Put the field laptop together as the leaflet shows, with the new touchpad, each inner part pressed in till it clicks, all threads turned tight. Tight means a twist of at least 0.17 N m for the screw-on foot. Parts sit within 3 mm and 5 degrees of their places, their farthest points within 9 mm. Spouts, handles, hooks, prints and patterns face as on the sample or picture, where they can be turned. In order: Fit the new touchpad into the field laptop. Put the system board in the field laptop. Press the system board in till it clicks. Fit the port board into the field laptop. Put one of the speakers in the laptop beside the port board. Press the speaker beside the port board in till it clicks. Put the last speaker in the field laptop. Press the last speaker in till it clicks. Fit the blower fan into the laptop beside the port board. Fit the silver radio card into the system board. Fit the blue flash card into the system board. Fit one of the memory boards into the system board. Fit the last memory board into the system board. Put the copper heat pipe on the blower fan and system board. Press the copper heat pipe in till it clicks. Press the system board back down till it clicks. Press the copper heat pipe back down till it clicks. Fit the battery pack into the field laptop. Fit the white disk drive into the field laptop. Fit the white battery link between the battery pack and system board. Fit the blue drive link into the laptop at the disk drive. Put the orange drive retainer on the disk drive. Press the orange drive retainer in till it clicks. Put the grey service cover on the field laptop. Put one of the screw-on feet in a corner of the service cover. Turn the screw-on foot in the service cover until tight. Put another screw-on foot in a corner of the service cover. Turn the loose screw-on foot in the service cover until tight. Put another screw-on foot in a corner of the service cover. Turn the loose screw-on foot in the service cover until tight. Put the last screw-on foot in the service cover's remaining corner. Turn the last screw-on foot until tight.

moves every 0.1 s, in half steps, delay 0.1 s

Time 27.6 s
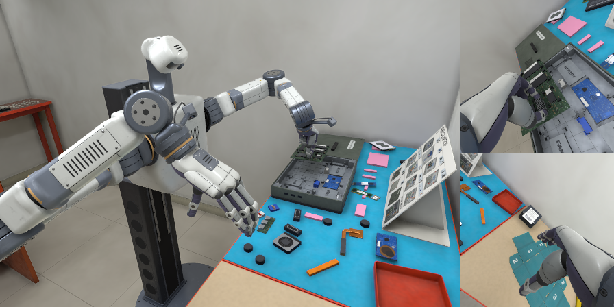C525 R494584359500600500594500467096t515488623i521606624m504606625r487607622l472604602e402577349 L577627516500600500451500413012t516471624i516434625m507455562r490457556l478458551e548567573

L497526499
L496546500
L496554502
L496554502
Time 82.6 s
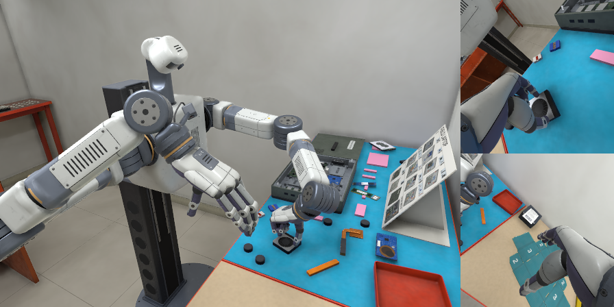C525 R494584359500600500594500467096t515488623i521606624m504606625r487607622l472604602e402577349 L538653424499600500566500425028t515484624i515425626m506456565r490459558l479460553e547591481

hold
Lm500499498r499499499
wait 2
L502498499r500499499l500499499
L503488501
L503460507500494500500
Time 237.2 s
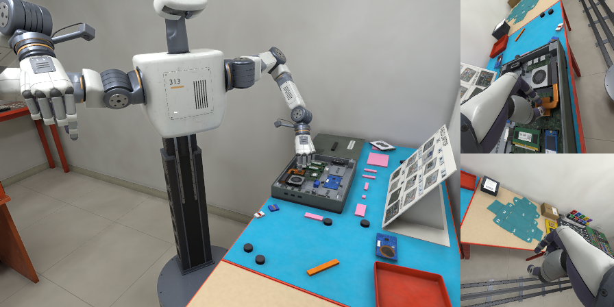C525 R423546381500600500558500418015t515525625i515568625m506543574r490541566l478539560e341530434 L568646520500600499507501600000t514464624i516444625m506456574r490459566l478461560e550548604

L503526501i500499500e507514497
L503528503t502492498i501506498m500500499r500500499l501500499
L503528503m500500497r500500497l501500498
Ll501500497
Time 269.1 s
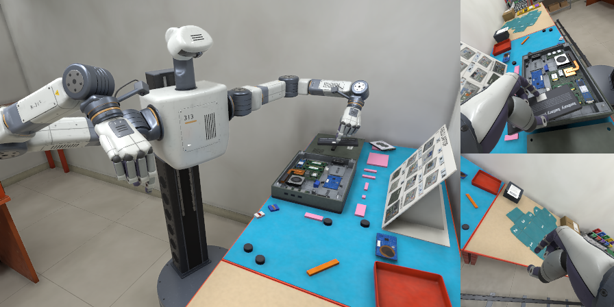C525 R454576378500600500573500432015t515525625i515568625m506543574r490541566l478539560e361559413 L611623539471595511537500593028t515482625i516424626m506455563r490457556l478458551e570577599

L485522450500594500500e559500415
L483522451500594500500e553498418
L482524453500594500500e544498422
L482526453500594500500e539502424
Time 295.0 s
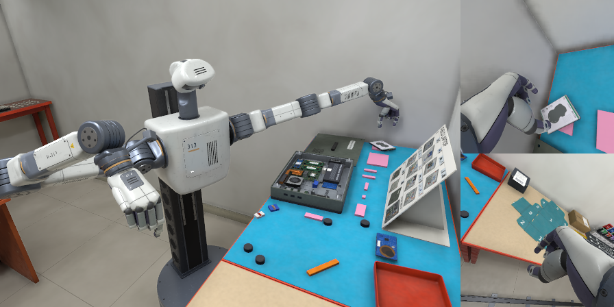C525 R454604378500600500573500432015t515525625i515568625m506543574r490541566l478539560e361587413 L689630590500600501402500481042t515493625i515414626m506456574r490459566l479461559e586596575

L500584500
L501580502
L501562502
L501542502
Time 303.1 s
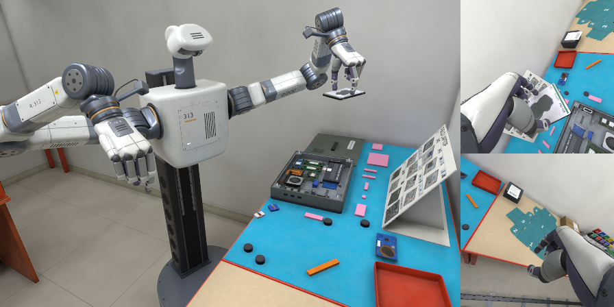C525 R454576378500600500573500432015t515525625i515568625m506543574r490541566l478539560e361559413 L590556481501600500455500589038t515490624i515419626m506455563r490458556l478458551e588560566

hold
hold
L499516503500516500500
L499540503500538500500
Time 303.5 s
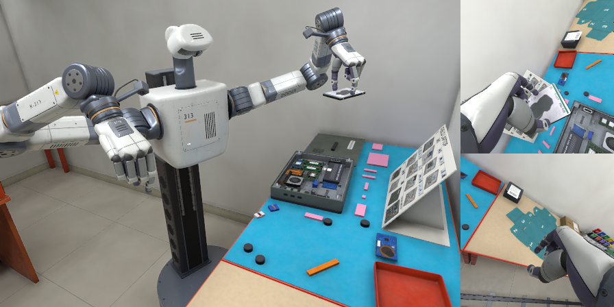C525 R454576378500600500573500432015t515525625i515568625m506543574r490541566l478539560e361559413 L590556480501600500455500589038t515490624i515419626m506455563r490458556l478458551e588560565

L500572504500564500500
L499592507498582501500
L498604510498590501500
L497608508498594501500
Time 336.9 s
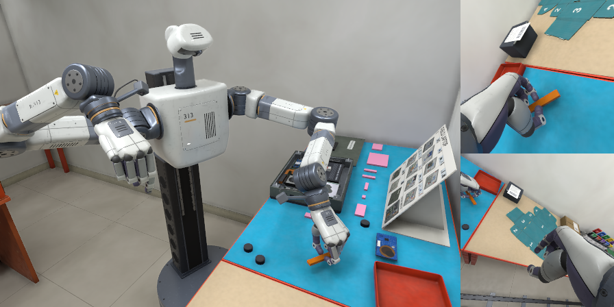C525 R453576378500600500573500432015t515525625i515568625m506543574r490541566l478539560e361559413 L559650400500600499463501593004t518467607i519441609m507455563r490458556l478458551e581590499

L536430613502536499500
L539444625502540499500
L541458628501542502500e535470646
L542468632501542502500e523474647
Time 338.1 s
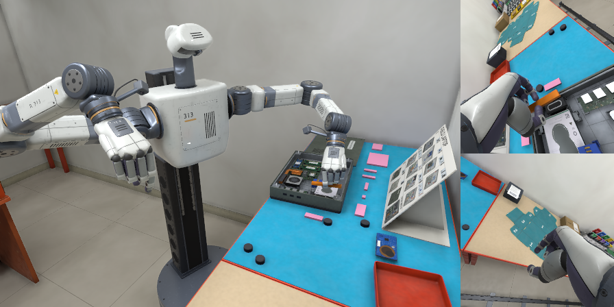C525 R454575378500600500573500432015t515525625i515568625m506543574r490541566l478539560e361558413 L580638472501600499539500592004t518467607i519441609m507455563r490457556l478458551e587580572

L511534530
hold
L501502502
L498500501500500500500
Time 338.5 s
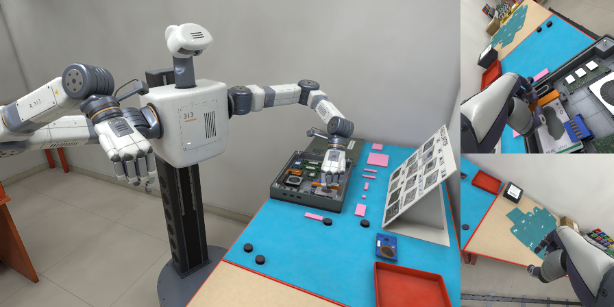C525 R454576378500600500573500432015t515525625i515568625m506543574r490541566l478539560e361558413 L583644478501600500545499589004t518467607i519441609m507455563r490457556l478458551e585580577

hold
L500504500
L499512498500496500500
L499522498
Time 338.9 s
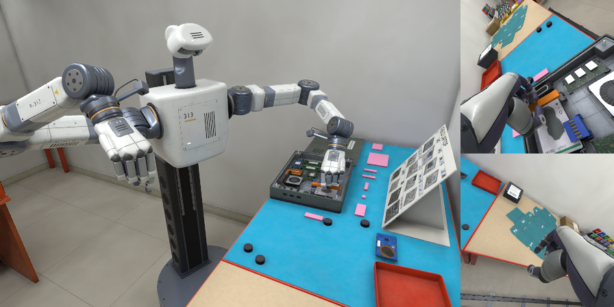C525 R454575378500600500573500432015t515525625i515568625m506543574r490541566l478539560e361558413 L582644478501600500545500589004t518467607i519441609m507455563r490457556l478458551e585580577

L499530498
L500528500
L500520500498500501500
L500512500
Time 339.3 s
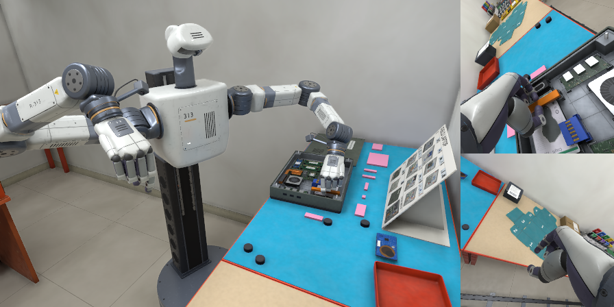C525 R454575378500600500573500432015t515525625i515568625m506543574r490541566l478539560e361558413 L582650477501600500544500590004t518467607i519441609m507455563r490457556l478458551e585581576

hold
hold
hold
L500502500t501496498i501505497
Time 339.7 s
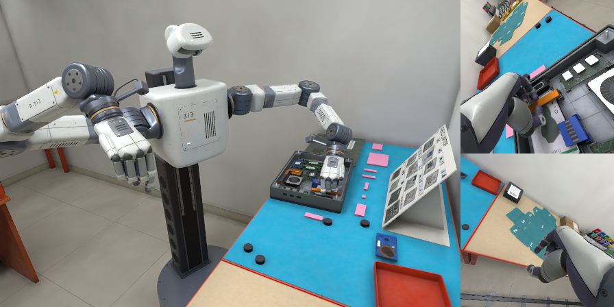C525 R454575378500600500573500432015t515525625i515568625m506543574r490541566l478539560e361558413 L582650477500600499544501590004t518467606i519441608m507455563r490457556l478458551e585582576

L498500501t500499499i500502499
L498490501t500501500i500499500
L499480503t500504500i500497500
Lt500506500i500495500
L500490500t500503500i499494500m500501505r500502504l500500503
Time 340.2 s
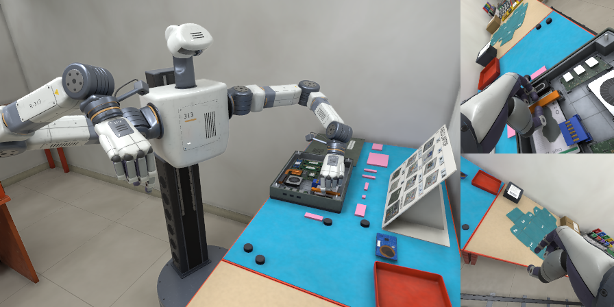C525 R454576378500600500573500432015t515525625i515568625m506543574r490541566l478539560e361558413 L582648478500600500543500590007t518469606i519440608m507455563r490457556l478458551e585581577

Lm500502507r500501504l500501503
Lm500502507r500502507l501502506
Li500500499m500500506l500501503
Lt500495500i501506499m500500505r500501506l501501505
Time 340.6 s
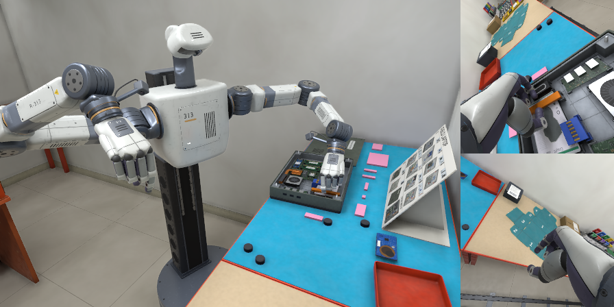C525 R454576378500600500573500432015t515525625i515568625m506543574r490541566l478539560e361558413 L582647477500600499544500590011t518471606i518435608m507457571r490459563l478460556e585581577

L502502499503500501500i500505500
Li500505500
L502502499i500505500
L500502500t500499500i501505500
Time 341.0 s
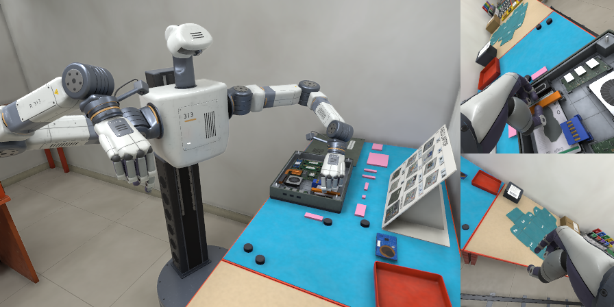C525 R454575378500600500573500432015t515525625i515568625m506543574r490541566l478539560e361558413 L582648477500600501544500590003t518467606i518440608m507457574r490460566l479461559e585581576

Lt500498500i501505500
L500504500t500497500i501505500
L500506500t500497500i501505500
L500508500t500497500i500504500
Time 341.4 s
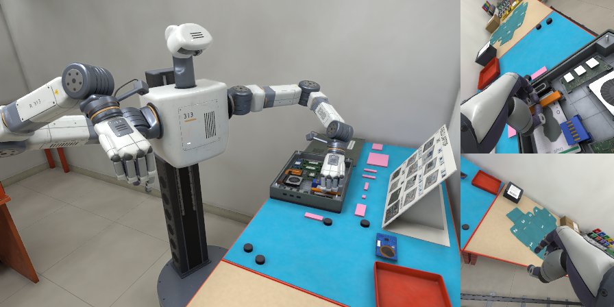C525 R454575378500600500573500432015t515525625i515568625m506543574r490541566l478539560e361558413 L582648477500600501544500590000t518464607i519446608m507457574r490460566l479461559e585581576

L500510500t500497500
L500510500t500496500
Lt500496500
Lt500495500
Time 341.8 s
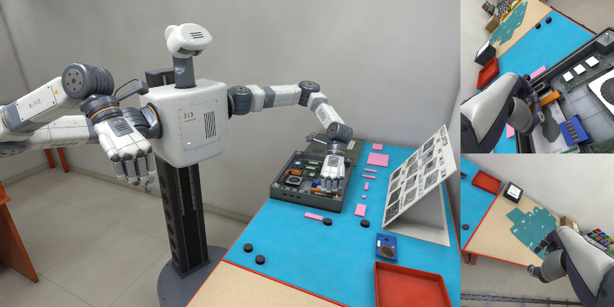C525 R453575378500600500573500432015t515525625i515568625m506543574r490541566l478539560e361558413 L582649477500600500544500590000t518461607i519449608m507457574r490460566l479461559e586582576

Lt500497498i501504498
Lt502488492i503511492m500500498r500500497l500500498
Lt503481486i504518486m500500497
L500510500t504479485i505519485m500500497r500500497l501500497
L500514500m500500497r500500497
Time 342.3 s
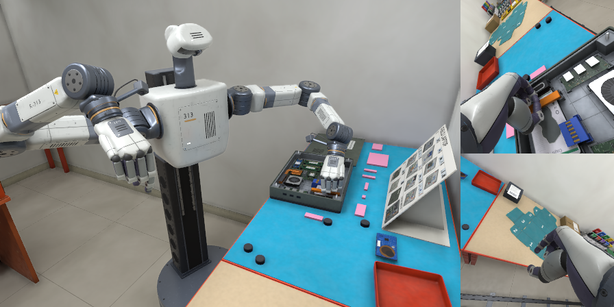C525 R453576378500600500573500432015t515525625i515568625m506543574r490541566l478539560e361558413 L582649477500600500544500590000t518459606i519450607m507457572r490460564l479461558e586582576

L501518502m500500497r500500497l501499498
L503522501t503479485m500500497r500500497l500500498
L503526501m500500497r500500497l500500498
L503530501m500500497l500500498
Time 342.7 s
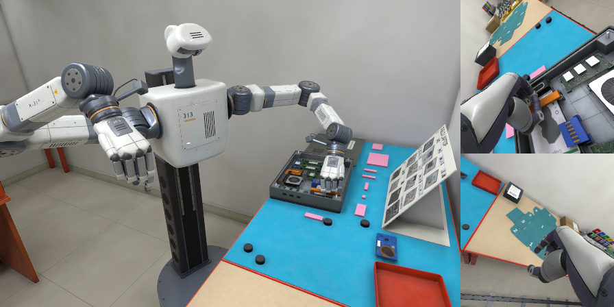C525 R453575378500600500573500432015t515525625i515568625m506543574r490541566l478539560e361558413 L582650477500600500543500590000t518460606i519450607m507456569r490460561l479460555e586582576

L503532501m500500497r500499497l500499498
Lm500500497l500499498
Ll500499498
Lt503479486m500499498r499499499
Lr499499499l500499499
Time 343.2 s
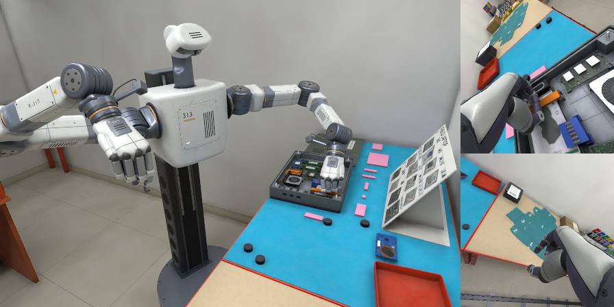C525 R453575379500600500573500432015t515525625i515568625m506543574r490541566l478539560e361558413 L582650477500600499543501590000t518460605i520450606m507456564r490459557l478459552e586582576

Li504518487
Lr500499499
hold
Lr500499499
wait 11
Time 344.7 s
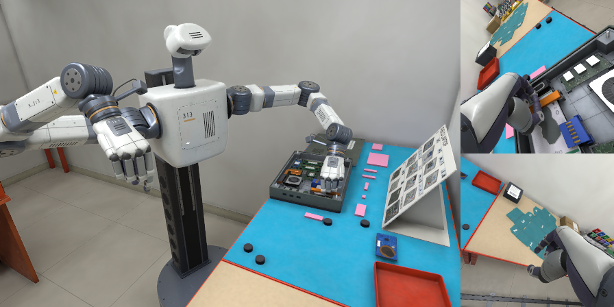C525 R453575379500600500573500432015t515525625i515568625m506543574r490541566l478539560e361558413 L582650477500600499543501590000t518460605i520450606m507455563r490457556l478458551e586582576

hold
hold
hold
hold
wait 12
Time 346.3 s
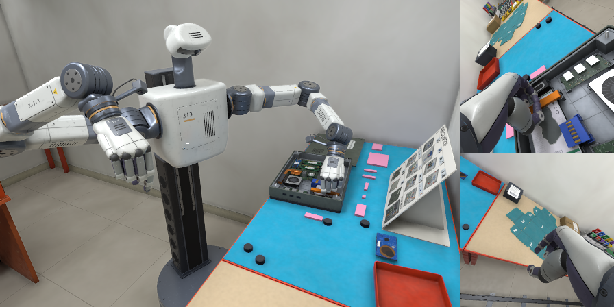C525 R453575379500600500573500432015t515525625i515568625m506543574r490541566l478539560e361558413 L582650477500600499543501590000t518460605i520450606m507455563r490457556l478458551e586582576

hold
hold
hold
hold
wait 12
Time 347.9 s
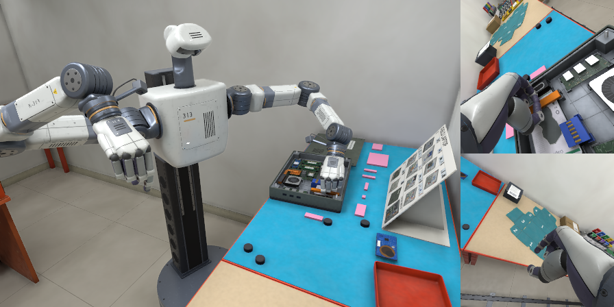C525 R453575379500600500573500432015t515525625i515568625m506543574r490541566l478539560e361558413 L582650477500600499543501590000t518460605i520450606m507455563r490457556l478458551e586582576

hold
hold
hold
hold
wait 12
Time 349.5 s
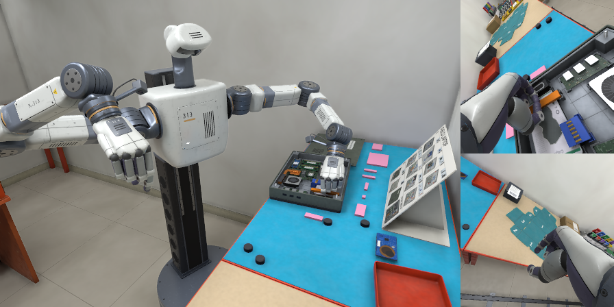C525 R453575379500600500573500432015t515525625i515568625m506543574r490541566l478539560e361558413 L582650477500600499543501590000t518460605i520450606m507455563r490457556l478458551e586582576

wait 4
L503526501t503480488i504517488
L503522501t502488493i502508494m500500504r500501503l501501502
L503516501t500500499i499496500m499500507r500501504l501502505
L503510501t499506502i498489502m499501510r500502508
L503502501l500501504
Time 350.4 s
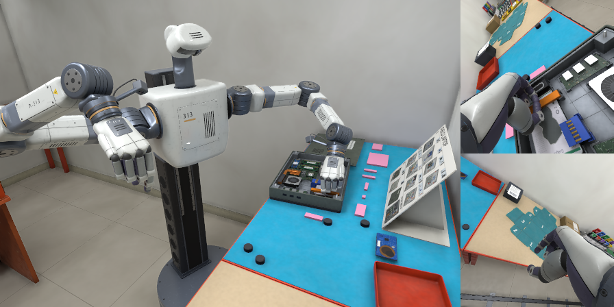C525 R453575378500600500573500432015t515525625i515568625m506543574r490541566l478539560e361558413 L582650477500600500544500590000t518460603i520449604m506456568r490459559l479460554e586582576

L501488502t499507503i498490504m500501504r500500504
L501462502t500507503m500500502r500500502l500500502
L500430500t500504501i500499500r500500502l500500502
L500398500t500501500
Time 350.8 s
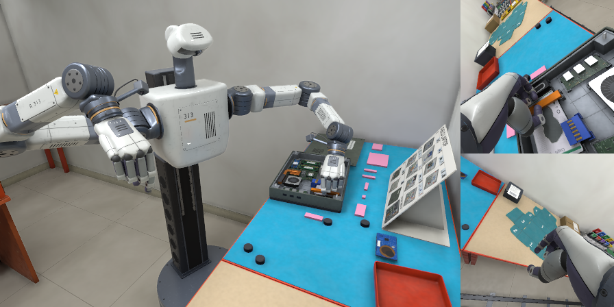C525 R454575378500600500573500432015t515525625i515568625m506543574r490541566l478539560e361558413 L582646477500600501543500590005t517467607i518438608m506457574r490459565l478460557e585581577

L499386498t500499500
L499396498i500501500l501500501
L500418500
L500454500
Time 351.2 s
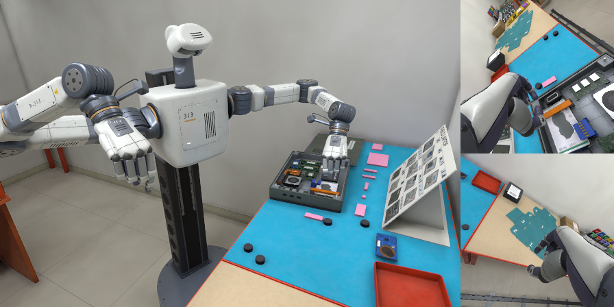C525 R453575378500600500573500432015t515525625i515568625m506543574r490541566l478539560e361558413 L582626477500600500543500590004t517467607i518439608m506457574r490459566l479461559e585578578

L500482500
hold
hold
hold
hold
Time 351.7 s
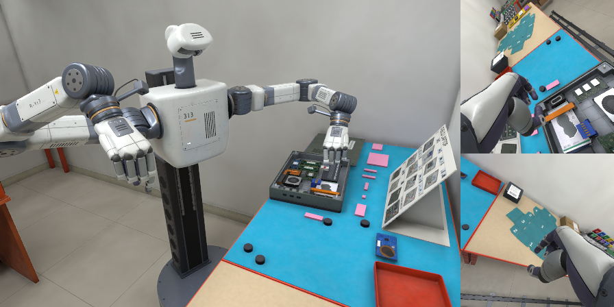C525 R454575378500600500573500432015t515525625i515568625m506543574r490541566l478539560e361558413 L582622477500600501543500590004t517467607i518439608m506457574r490460566l479461559e585578578

hold
L500502500
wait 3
L510494522500492500500t500507500i499493500
L522486549500482500500
L535486585500470500500
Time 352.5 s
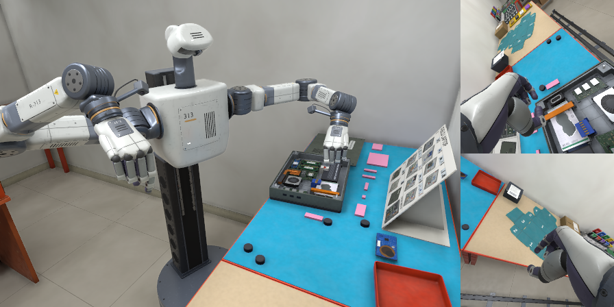C525 R454576378500600500573500432015t515525625i515568625m506543574r490541566l478539560e361558413 L584621481500600501539499592011t517472607i517434608m506457574r490459566l479461559e583577582

Re498500501 L544492610498460501500e430494605
L551500626500454500500
L553504625500454500500
L553510625500454500500
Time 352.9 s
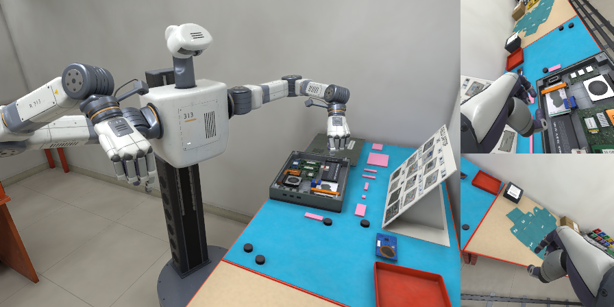C525 R454575378500600500573500432015t515525625i515568625m506543574r490541566l478539560e361558413 L592620500500600500515500599014t518474607i517432608m506457574r490459566l479461559e572576597

L552514624500454500500
L550518624500454500500e411500565
L553520625502454499500e415504555
L553522625500454500500
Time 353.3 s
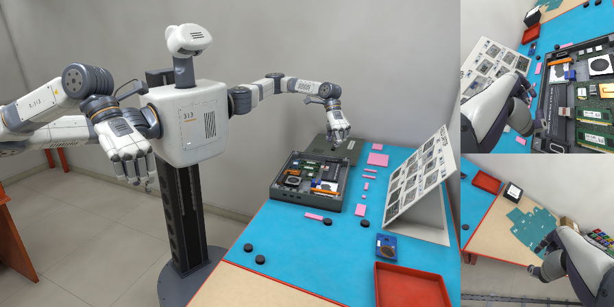C525 R453575378500600500573500432015t515525625i515568625m506543574r490541566l478539560e361558413 L601623524499600499485501599014t518474607i517432608m506457574r490459566l479461559e554575613

L552524624502454499500
L552526624502454499500
L551528622502454499500
L551532622500454500500
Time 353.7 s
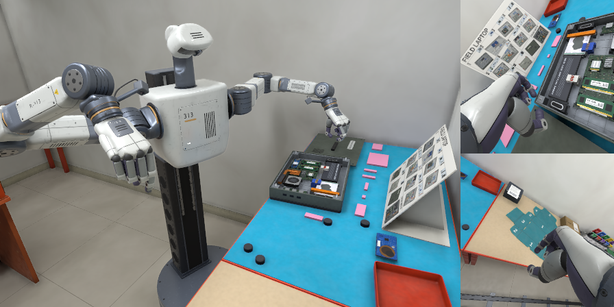C525 R453575378500600500573500432015t515525625i515568625m506543574r490541566l478539560e361558413 L612628551500600500452500588014t518474607i517432608m506457574r490459566l479461559e537575621

L552534624500454500500e463508514
L550536620502456499500
L550540620502456499500
L549544618502456499500
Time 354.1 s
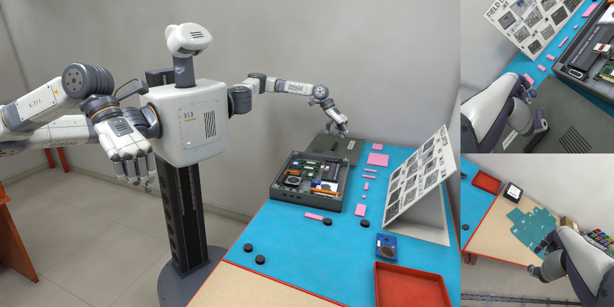C525 R454575378500600500573500432015t515525625i515568625m506543574r490541566l478539560e361558413 L622635575499600499428500570014t518474607i517432608m506457574r490459566l479461559e531576623

L546548615501458497500
L539546594501466497500
L527540567502476499500
L514524533500486500500
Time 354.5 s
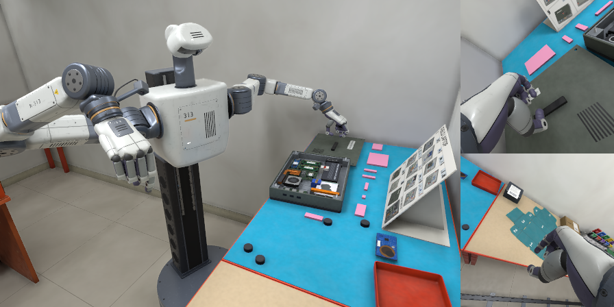C525 R454575378500600500573500432015t515525625i515568625m506543574r490541566l478539560e361558413 L629643592500600499415501552014t518474607i517432608m506457574r490459566l479461559e531578623

hold
hold
hold
L500500500
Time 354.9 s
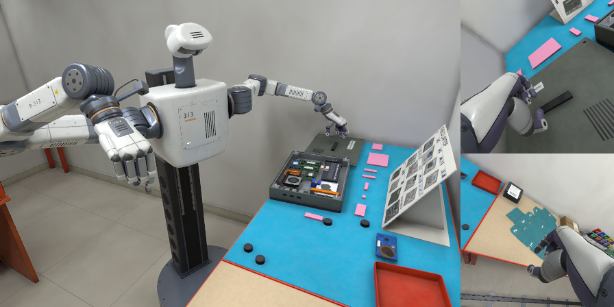C525 R453576378500600500573500432015t515525625i515568625m506543574r490541566l478539560e361558413 L630645595500600499413501548014t518474607i517432608m506457574r490459566l479461559e532578623

L498510496
L494526487502502499500
L491542480
L489552479
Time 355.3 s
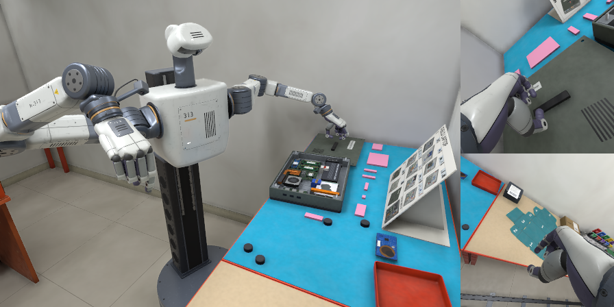C525 R454575378500600500573500432015t515525625i515568625m506543574r490541566l478539560e361558413 L629648593500600500413500549014t518474607i517432608m506457574r490459566l479461559e532579623

L491548484
L495536489
L498520496501500502500
hold
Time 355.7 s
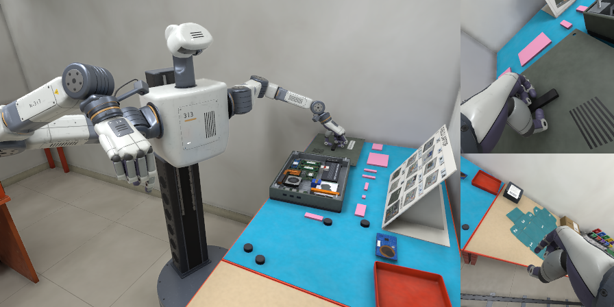C525 R454575378500600500573500432015t515525625i515568625m506543574r490541566l478539560e361558413 L628656591500600500413500549014t518474607i517432608m506457574r490459566l479461559e533580622

hold
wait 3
L500498500
hold
hold
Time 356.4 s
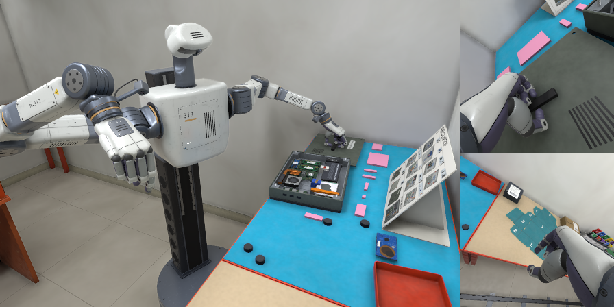C525 R454575378500600500573500432015t515525625i515568625m506543574r490541566l478539560e361558413 L628656591500600500413500549014t518474607i517432608m506457574r490459566l479461559e533580622

hold
Lt500495500i501505500
hold
Li501505500
Li500505500
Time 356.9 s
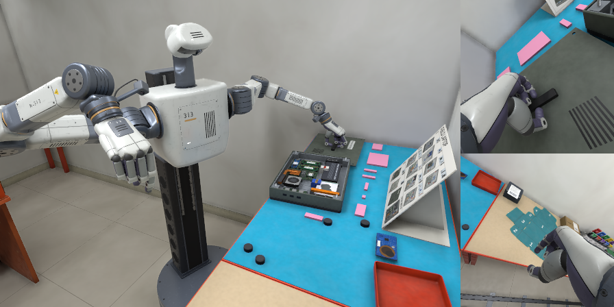C525 R454575378500600500573500432015t515525625i515568625m506543574r490541566l478539560e361558413 L628656591500600500413500549008t518470607i518436608m506457574r490459566l479461559e533580622

Lt500499500i500505500
Lt500503500i500505500
Lt500499498i500503498
Lt501492496i502508495m500500497r500500498l500500498
